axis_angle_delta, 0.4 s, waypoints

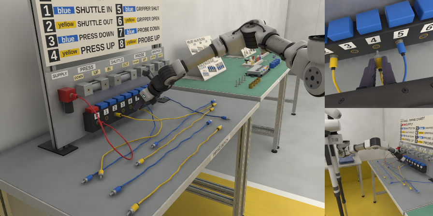R 948 -55 85, 71 -1 -71, -1 -100 0, 14. Base. Camera 231 880 488, 50 -80 -33, -85 -53 -3

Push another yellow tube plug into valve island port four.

position: 0.4 0.0 0.1; gripper: 0.0
